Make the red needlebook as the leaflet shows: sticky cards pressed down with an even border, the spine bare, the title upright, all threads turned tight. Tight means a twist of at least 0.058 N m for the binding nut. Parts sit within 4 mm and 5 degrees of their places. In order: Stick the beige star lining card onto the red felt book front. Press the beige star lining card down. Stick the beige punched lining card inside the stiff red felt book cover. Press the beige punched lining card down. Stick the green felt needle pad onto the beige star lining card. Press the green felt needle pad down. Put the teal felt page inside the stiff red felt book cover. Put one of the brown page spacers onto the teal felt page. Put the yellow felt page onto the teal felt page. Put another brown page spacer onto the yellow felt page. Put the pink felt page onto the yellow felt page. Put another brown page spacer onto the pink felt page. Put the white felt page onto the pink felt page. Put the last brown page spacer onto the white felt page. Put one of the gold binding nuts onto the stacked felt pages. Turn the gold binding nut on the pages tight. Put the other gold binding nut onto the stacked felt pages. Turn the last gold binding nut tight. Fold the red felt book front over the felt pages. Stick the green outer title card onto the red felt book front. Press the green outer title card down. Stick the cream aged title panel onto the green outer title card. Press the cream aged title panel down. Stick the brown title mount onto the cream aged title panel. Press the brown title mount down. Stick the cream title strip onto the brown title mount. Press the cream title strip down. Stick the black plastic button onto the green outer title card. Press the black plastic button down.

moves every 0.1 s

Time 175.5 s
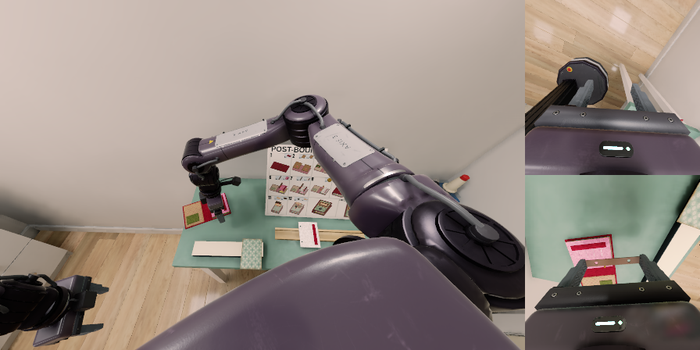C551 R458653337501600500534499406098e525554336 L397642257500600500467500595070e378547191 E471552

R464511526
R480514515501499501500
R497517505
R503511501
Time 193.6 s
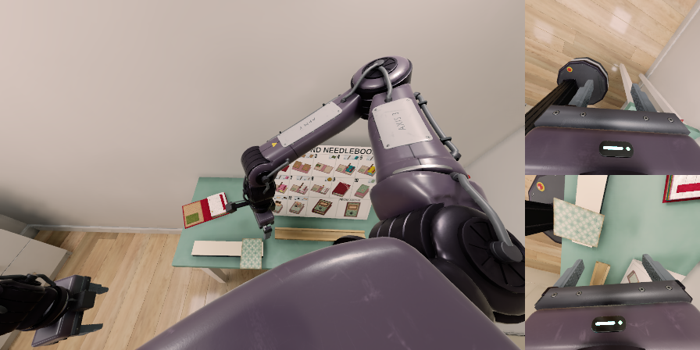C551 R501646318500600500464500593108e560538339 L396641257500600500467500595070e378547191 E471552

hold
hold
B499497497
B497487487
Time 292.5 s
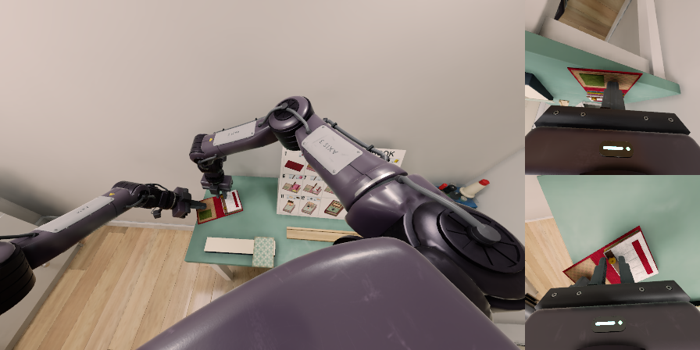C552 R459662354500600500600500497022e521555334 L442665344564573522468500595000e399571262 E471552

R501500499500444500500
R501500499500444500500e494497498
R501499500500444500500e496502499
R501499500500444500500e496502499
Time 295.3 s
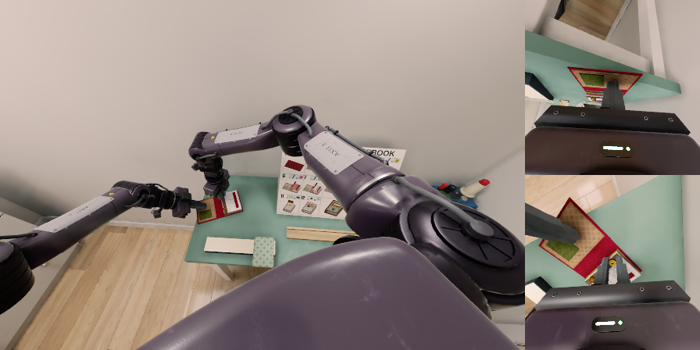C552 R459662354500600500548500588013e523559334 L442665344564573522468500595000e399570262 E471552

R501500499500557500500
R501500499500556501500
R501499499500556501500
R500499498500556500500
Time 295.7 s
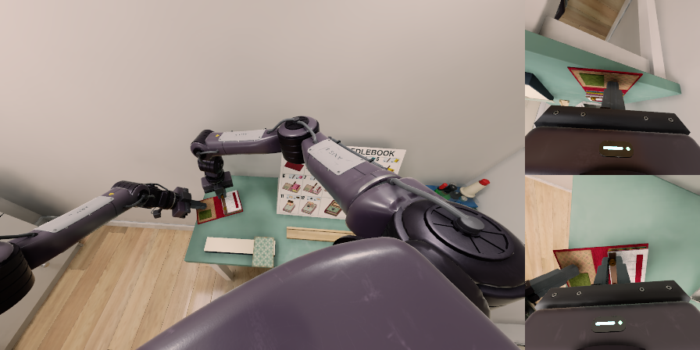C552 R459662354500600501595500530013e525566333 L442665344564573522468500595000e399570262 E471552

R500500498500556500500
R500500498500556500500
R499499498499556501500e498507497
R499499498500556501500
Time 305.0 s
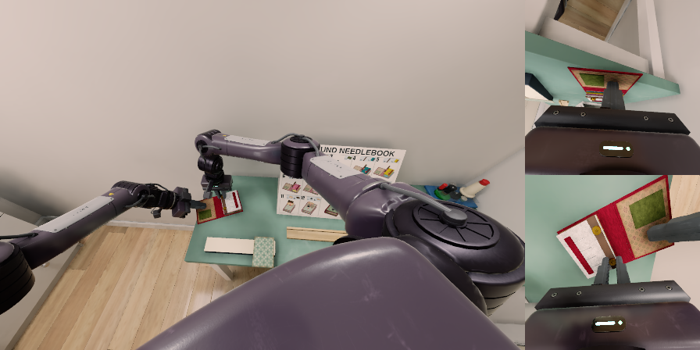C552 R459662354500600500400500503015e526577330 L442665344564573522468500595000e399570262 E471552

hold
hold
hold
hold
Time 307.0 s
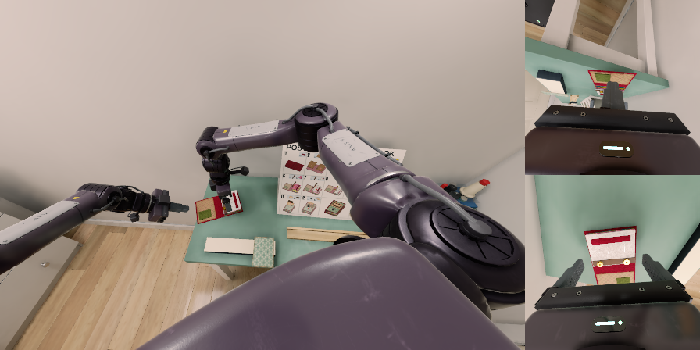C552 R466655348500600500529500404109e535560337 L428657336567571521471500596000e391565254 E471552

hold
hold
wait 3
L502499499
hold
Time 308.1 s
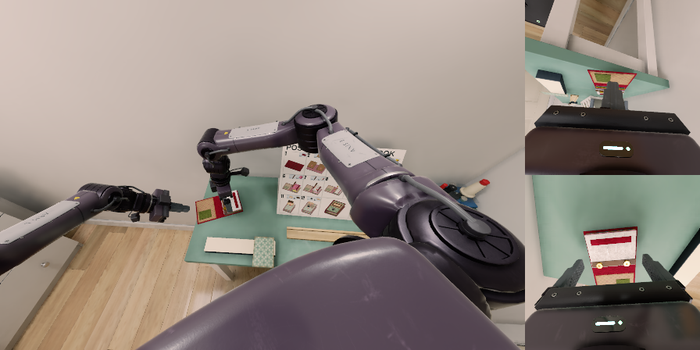C552 R466658348500600500529500404109e535561337 L429658337567571521471500596000e391565255 E471552

R501518500 L503501500
R501514500
R501512499 L501499499
R501510499501500500500
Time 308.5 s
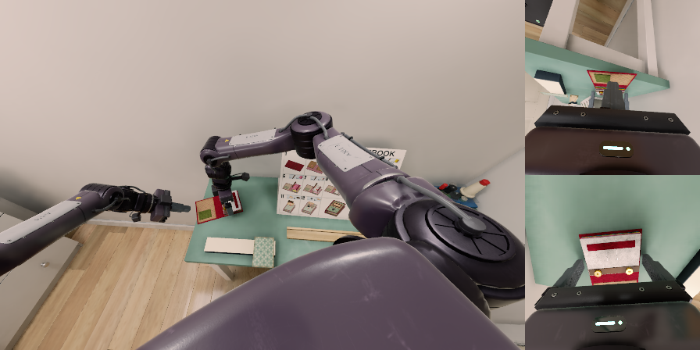C552 R466664348500600500529500404109e533564336 L429658337567571521471500596000e391565255 E471552

hold
R501501499
R501500499500500500482
hold
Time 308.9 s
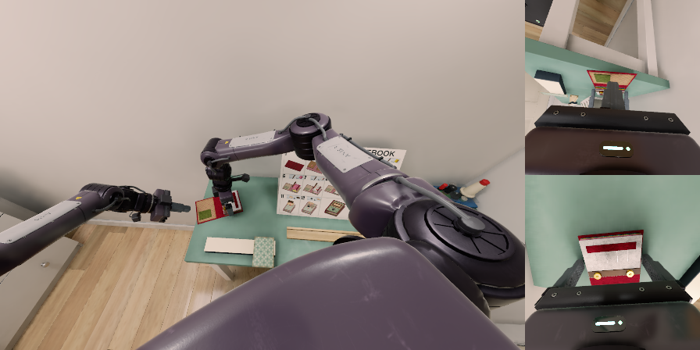C552 R466665348500600500529500404109e533565336 L429658337567571521471500596000e391565255 E471552

hold
hold
hold
hold
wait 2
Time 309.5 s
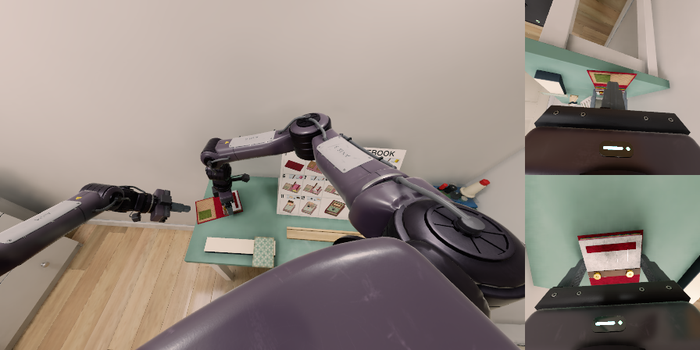C552 R466665348500600500529500404098e533565335 L429658337567571521471500596000e391565255 E471552

R501497499499500503490
R501496499498500507500
R502495500497500508500
R502495500497500509500e519499503
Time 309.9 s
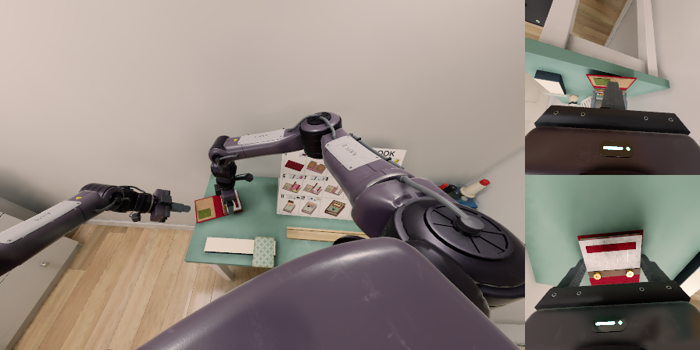C552 R467664348492600498529500404098e539565337 L429658337567571521471500596000e391565255 E471552

R502495500497500509500e519498503
R502495500497500509500
R502495500497500509500
R503495500498500508500 L502499500
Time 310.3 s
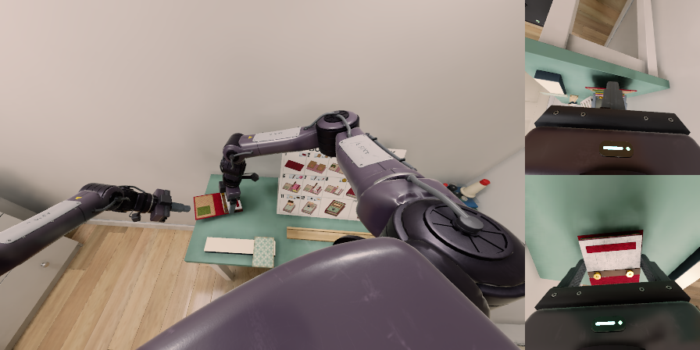C552 R467662349477597493529500404098e549565337 L429658337567571521471500596000e391565255 E471552

R503495499498500507500 L511499502
R502496499498500506500 L519499504
L520498504
L516498504
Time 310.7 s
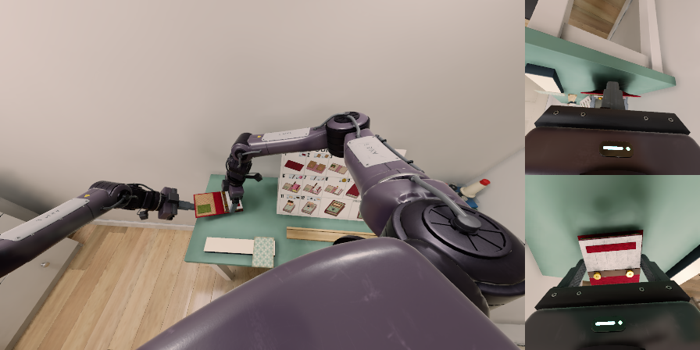C552 R468661349470595491530500404098e555565337 L436657339567571521471500596000e392566256 E471552

R499501499501500497500 L509498502
R498502498502500493500 L503499499500500499500
R498503498503500491500
R499503499503500490500
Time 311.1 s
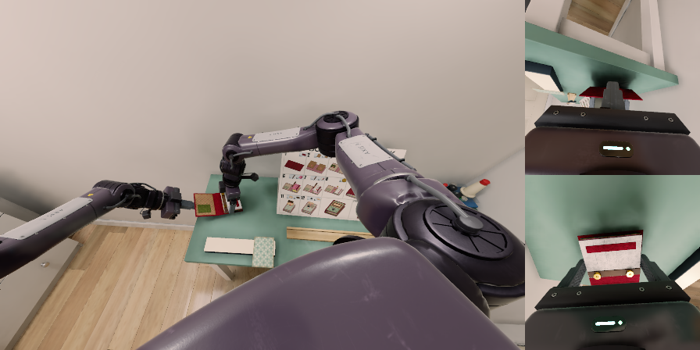C552 R467663348481598494530500404098e549565337 L437657339568570521471500596000e393566257 E471552

R500503498503500490500
R499503498503500491500 L501499499
R500503499503500492500
R500503499503500492500
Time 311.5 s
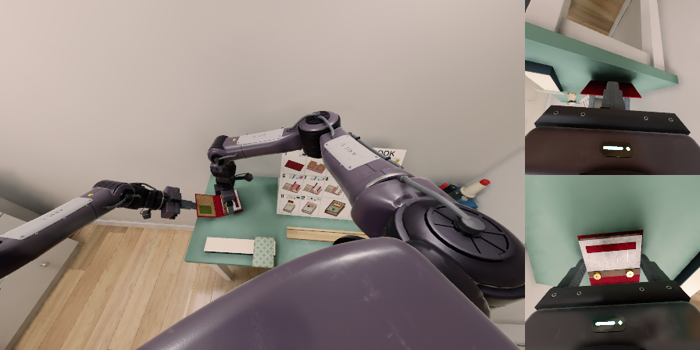C552 R467664348494600498529500404098e538565337 L437657339568570521471500596000e393566257 E471552

R500502499502500494500
R500501498501500496511
R502500499501500498500
hold
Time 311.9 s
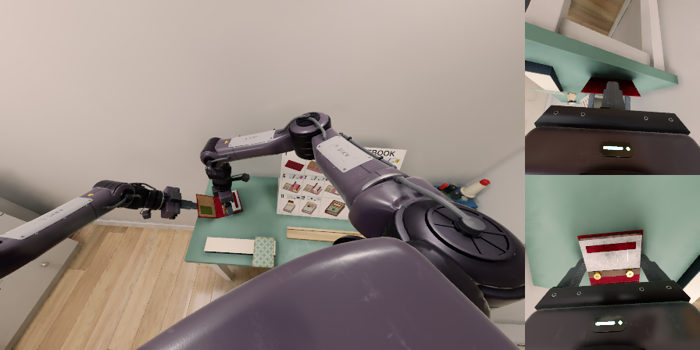C552 R467665348500600500529500404106e533565336 L437657339568570521471500596000e393566257 E471552

R501499499
hold
hold
R501486499
R503474497500501500500
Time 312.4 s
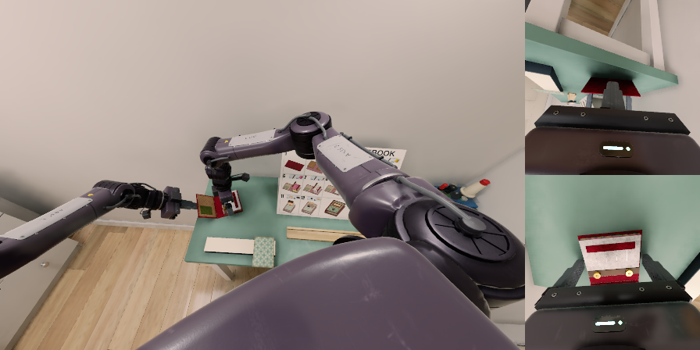C552 R466664348500600500529500404109e533564336 L437657339568570521471500596000e393566257 E471552

R511470487500503500500
R520473473500505500500e522487506 L502498499500500501500
R528483462500508500500e526483506 L504495500499500504500
R535496454500509500500e526494503 L507492500498500507500
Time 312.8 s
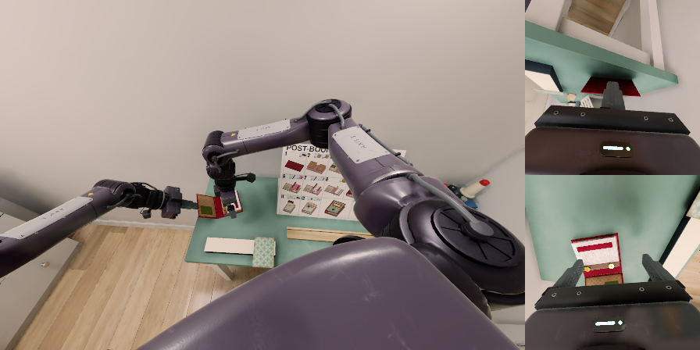C552 R474652338499600501522501402109e543557339 L438657340566572520471500596000e393566257 E471552

R537501451499510499500e527504501 L508491501497500508500
R537501451499510500500e520497500 L509491502497500509500
R537501451500509500500e517495500 L510492502497500509500
R535500451500510500500e516502499 L512490503497500509500
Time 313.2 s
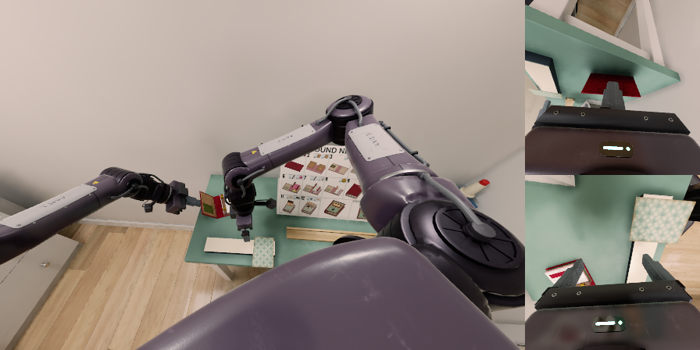C552 R490653316499600501507501400109e554556339 L441653341556581517471500596000e394560260 E471552

R533501455499509499500e513509498 L513491503497500509500
R528501461499508499500e509507499 L515493503497500509500
R521501472500506500500e502498500 L515495503497500509500
R513500482500503500500e497493501 L515494504498500508500
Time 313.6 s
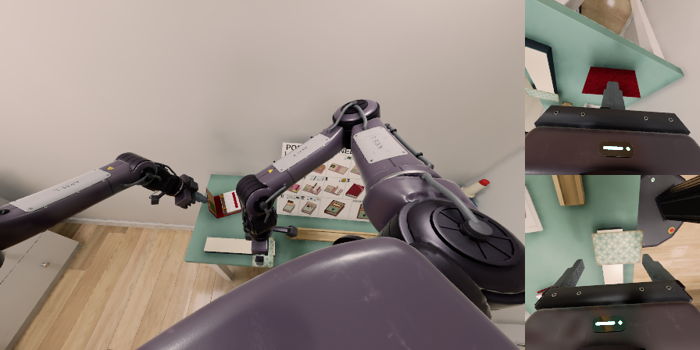C552 R502653299500600501495501400109e558558339 L447650343544589513471500596000e399556266 E471552

R506500490e497495501 L516495504498500508500
L517495505498500507500
L516496504498500507500
L514498503498500506500
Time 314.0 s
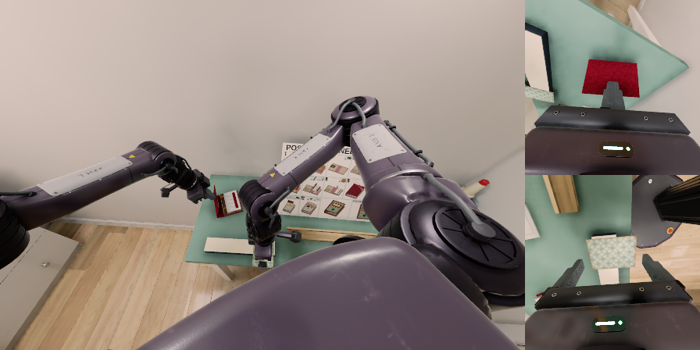C552 R503654297500600500494500400109e557557339 L455649345534594510471500596000e406553273 E471552

L512498503498500505500
L510499502498500505500
L508499501499500505500
L507500500499500504500
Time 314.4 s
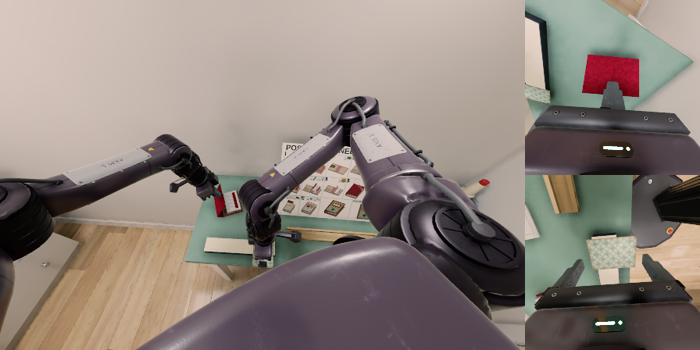C552 R503654297500600500494500400109e557557339 L459649346526596508471500596000e413552277 E471552

L506500501499500503500
L506501500499500503500
L506501500500500503500
L507501501500500503500
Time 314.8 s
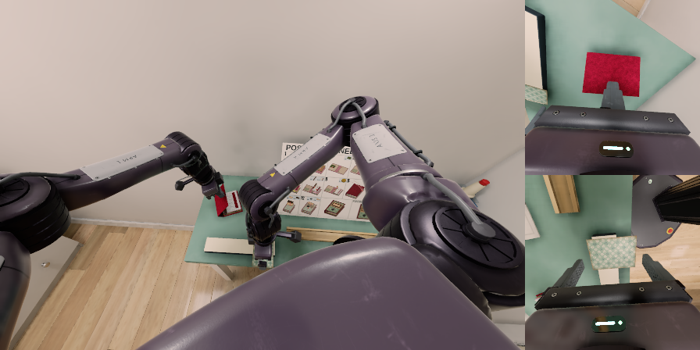C552 R503654297500600500494500400109e557557339 L462649347521597506471500596000e418552280 E471552

L507502501499500503500
L508503500499500502500
L508503500499500502500
L506503501
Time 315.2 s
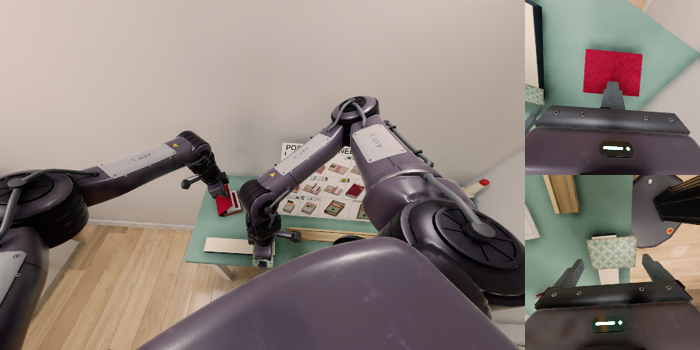C552 R503654297500600500494500400109e557557339 L465651348518598505471500596000e424553282 E471552

L503501500500500501500
R499499499
hold
L500499498
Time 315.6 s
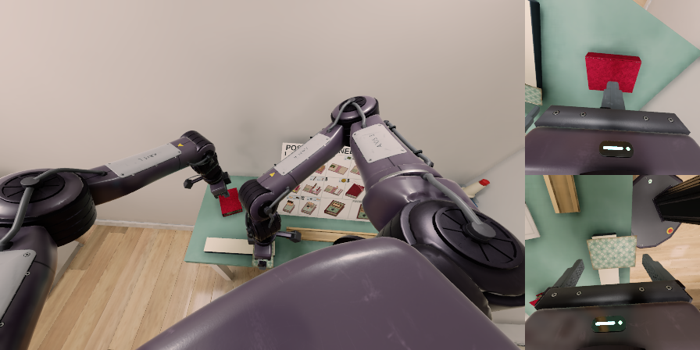C552 R503654297500600500494500400109e556557339 L467651349517599505471500596000e426553283 E471552

hold
hold
L499499498
R499499498
hold
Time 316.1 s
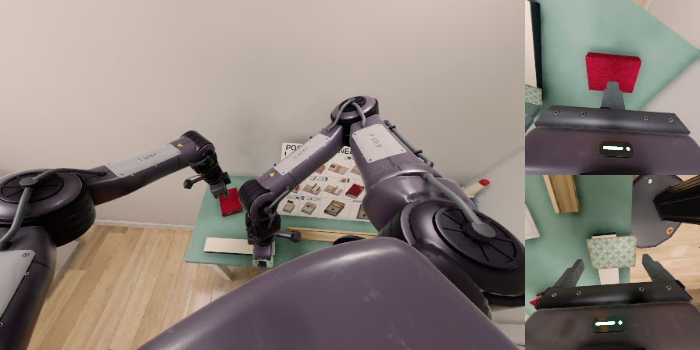C552 R503654297500600500494500400109e556557339 L466651348517598505471500596000e425553283 E471552

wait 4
R499500499
hold
hold
hold
R500507499500501500500 L500493498
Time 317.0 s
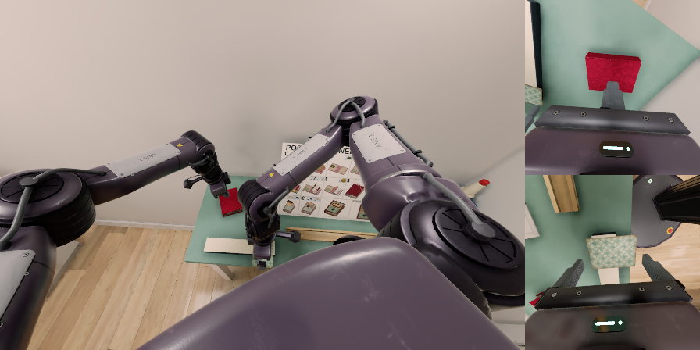C552 R503654297500600500494500400109e556557339 L466651348517598505471500596000e425553283 E471552

R501515499 L499487496500500500540
R501516498 L494489487500500500540
R500512499 L488495474500500501540e475491490
R499509498 L481496462500500502540
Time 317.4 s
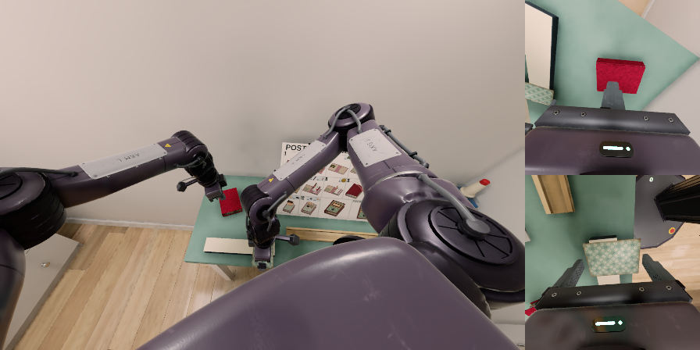C552 R503660297500600500493500400109e556561338 L464647343516599505471500596000e418549280 E471552

R499507498500500500489 L476496452499500502540
R500504498 L474496446499500502540
R500501499 L475496444499500502528
L475496444499500502500e465491467
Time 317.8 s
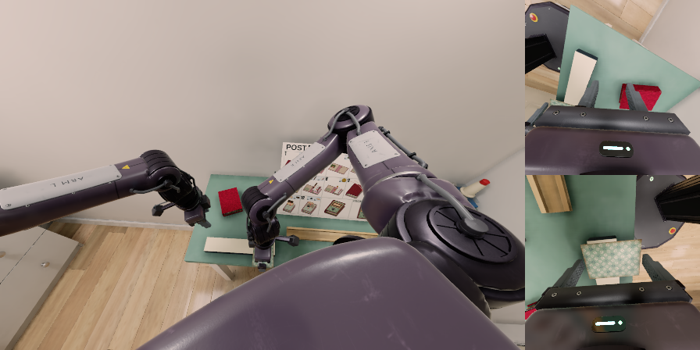C552 R503662297500600500493500400108e557562338 L452645318512599504470500595050e399546267 E471552

L475496444499500503500e469490466
L475497444498500503500e471492464
L474497445498500502500e475494462
R501500499500500500495 L474497445498501503500
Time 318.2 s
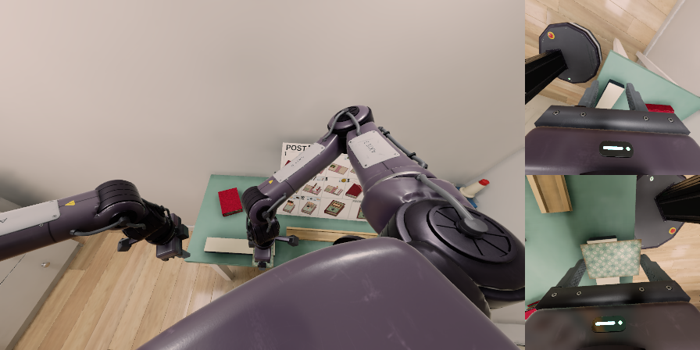C552 R503662297500600500493500400101e557562338 L439644294508600503470500595050e386542251 E471552

L475496445499501503500
L475495444499500502500
L474496444499500502500
L474496445499500503500
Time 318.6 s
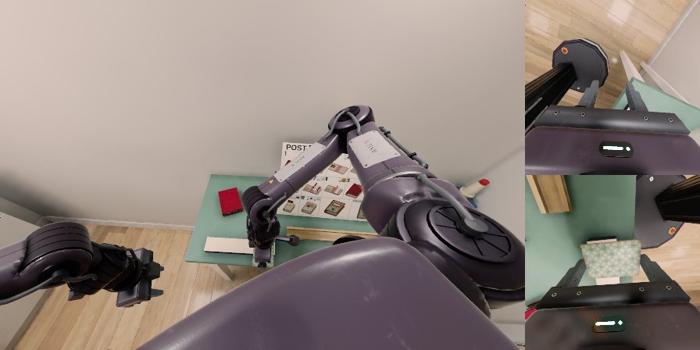C551 R503662297500600500493500400101e557562338 L428642269505600502471499596050e377541226 E471552

L475496446498500503500e495511434
L477497450498500503500
L480497456
L486498468499500502500
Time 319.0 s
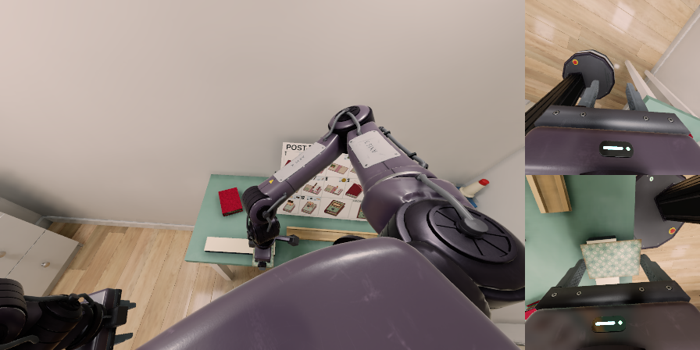C551 R503662298500600500493500400101e557562339 L419641251502600500471500596050e377547195 E471552

L492499480
L497499491
hold
hold
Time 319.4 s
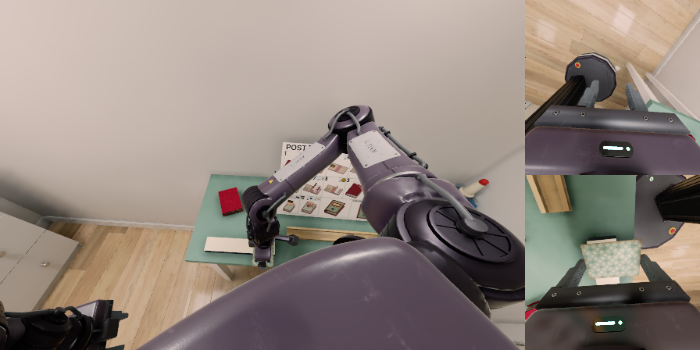C551 R503662298500600500493500400101e557562339 L416641246500600500471500596050e379549187 E471552

hold
hold
hold
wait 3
R501487500 L501499500
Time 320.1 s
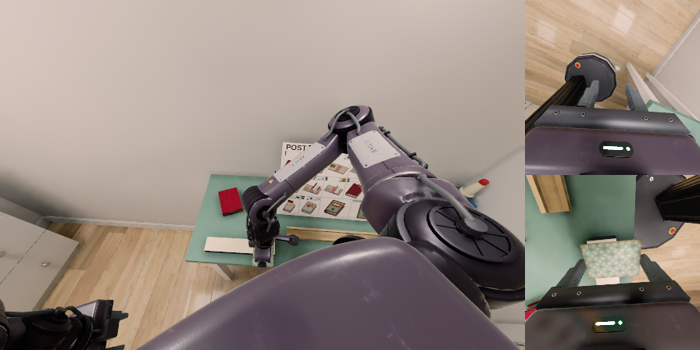C551 R503662298500600500493500400101e557562339 L416641246500600500471500596050e379548187 E471552

R499475503500499500500
R488476516500497500500e496480503
R476482530500494500500
R468490541500491500500 L501500500
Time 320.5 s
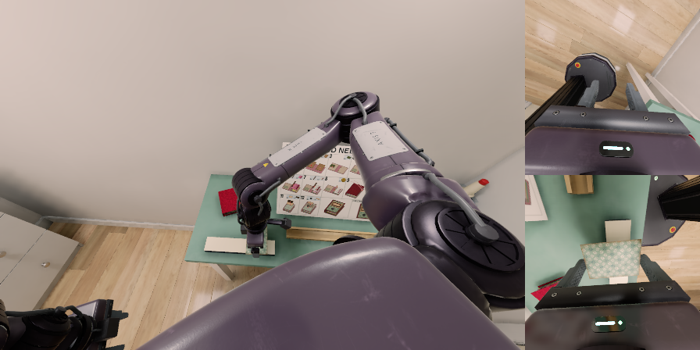C551 R496652308500600500500500400101e556555340 L416641246500600500471500596050e379548187 E471552

R465498546500490500500
R464500547501490500500
R464499546501490500500e473493500
R464499546501491501500e471492499
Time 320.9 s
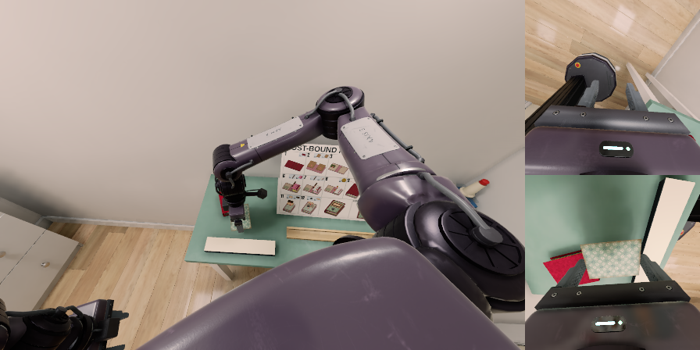C551 R479652329501600500515500401101e546552340 L416641246500600500471500596050e379548187 E471552

R465499545501491501500
R468500542500491500500
R472501537500492500500
R482506524501495501500
